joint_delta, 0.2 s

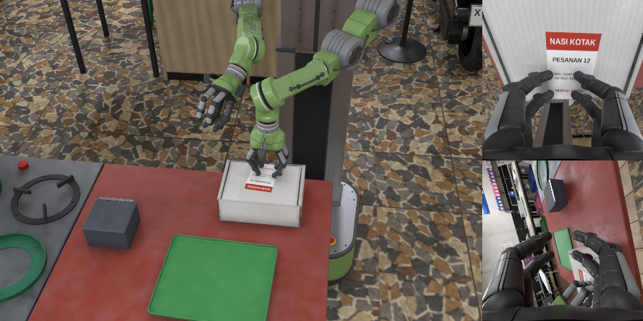R joints -14 -57 41 114 -24 -60 -117, 432 -243 196, 80 -32 -50, -47 19 -86, 31, tips 18 -24 146, 18 23 147, -18 23 146, -18 -23 147. L joints -32 4 52 43 139 120 -99, 492 -58 99, 3 0 -100, -1 -100 0, 31, tips 18 24 147, 18 -23 146, -18 -22 147, -18 23 147. Torso joints 840. Base. Camera 1608 171 1179, -71 -20 -68, -23 97 -4

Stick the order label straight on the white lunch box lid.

R500489519518519477486531t500482500i500519500m500519500r500481500 L505486535505476541486535t500518500i500481500m500478499r500522499 B500500500
